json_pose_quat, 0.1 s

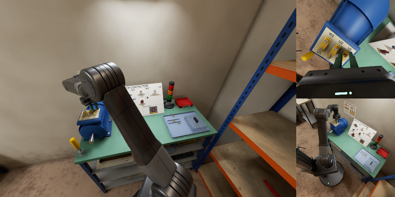R 284 590 244, 0 0 -100, 98 -19 0, 21. Base. Camera -89 36 739, 75 31 -59, 38 -93 0
{"arm": {"position": [0.284, 0.590, 0.244], "rotation": [0.000, -0.771, -0.637, -0.002], "gripper": 0.021}, "base": [0.000, 0.000, 0.000]}

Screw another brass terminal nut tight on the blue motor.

{"arm": {"position": [0.283, 0.590, 0.245], "rotation": [0.000, -0.700, -0.714, -0.002], "gripper": 0.006}}
